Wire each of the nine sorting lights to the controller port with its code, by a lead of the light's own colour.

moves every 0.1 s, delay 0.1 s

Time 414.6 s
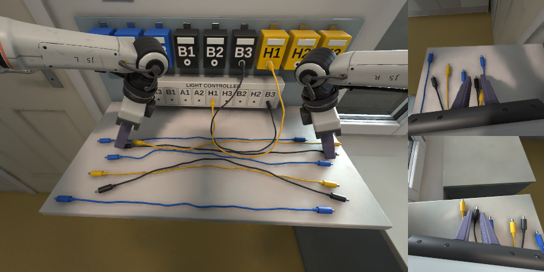C547 R589600326548587486472500404023e604520281 L436594333450587496491500600026e410516297

L483512500
L490516499
L497514500
L500508499
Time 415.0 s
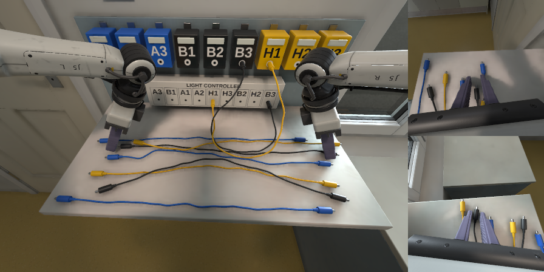C547 R589600326548587486472500404023e604520281 L433600333450586496492500600026e407519296

L502503498
L508502498
L516502500
L523502501
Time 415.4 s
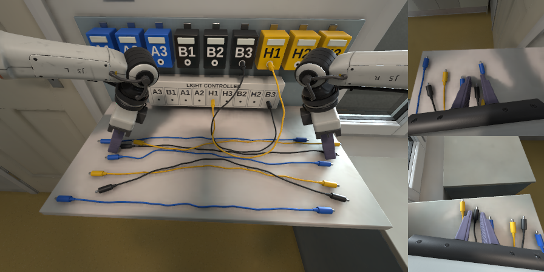C547 R589600326548586486472500404023e604520281 L437600333449586496491499600026e409519297

L525502501
L518503501
L509504501
hold
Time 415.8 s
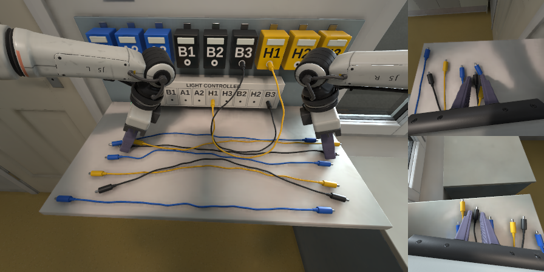C547 R589600326548586486472500404023e604520281 L442600333449586496491499600026e415520300

hold
L503504500
hold
L504503500
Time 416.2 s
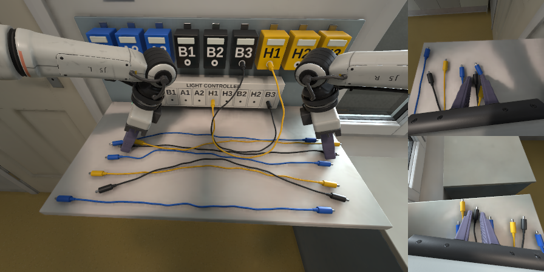C547 R589600326548587486472500404023e604520281 L442600333449586496491499600026e415520300

L504502500
hold
L503504500
hold
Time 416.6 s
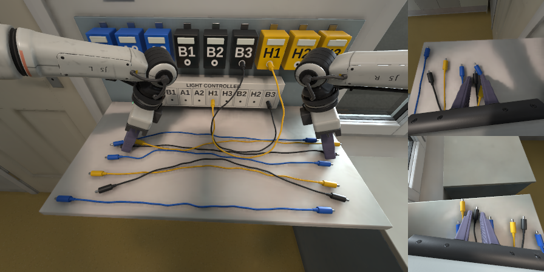C547 R589600326548587486472500404023e604520281 L443600333449586496491499600026e415520300

hold
hold
hold
hold
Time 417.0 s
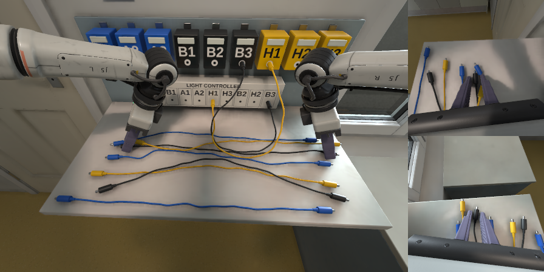C547 R589600326548587486472500404023e604520281 L443600333449586496491499600026e415520300

R500501500500500500477 L502503500499500499474
L502502500
hold
R500500500 L502500499
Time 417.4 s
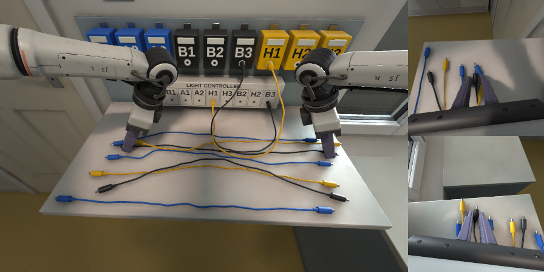C547 R589600326548586486472500404013e604520281 L443600333449586496491499600013e415520300

R500492497 L502494495499501499500
R498482492501498501500 L502485490500503499500
R494474479502493501500 L504475478501506498500
R490471468502489501500 L506471467502510497500e482477486
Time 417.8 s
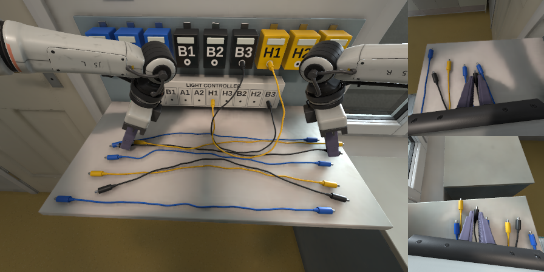C547 R587592319548587492480502402012e607517277 L445592326451587501498498600012e412516297

R481472467502485502500 L507476466503514497500
R470474473502483502500e503481488 L508483471503516496500
R462474483502482502500 L508488481503516496500
R457473493501482502500e482475503 L508489491503516496500
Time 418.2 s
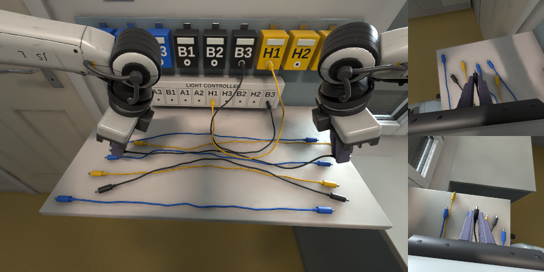C547 R576581310546588506502506400012e610508271 L448585316458589515519492598012e404509291

R455474501502482502500e476471505 L509490498504517496500
R454475507503482502500e475476506 L509491503504517496500
R455477512502482503500e477484507 L508492508504517497500
R456480516502482503500 L508493511504517496500
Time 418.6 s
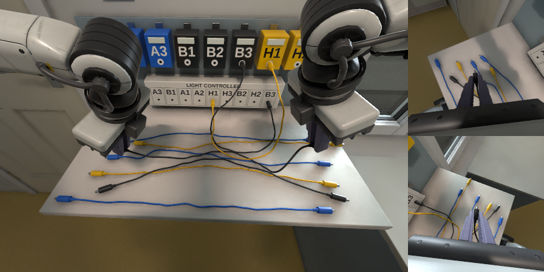C547 R556570312540589521529509405012e599498274 L451581317469590530543485589012e399507288

R456481519503481503500 L508494514504517496500
R456482522504481502500 L508495516504517496500
R458484524503482502500 L508495517504517496500
R458485526503482503500 L507496518504517496500
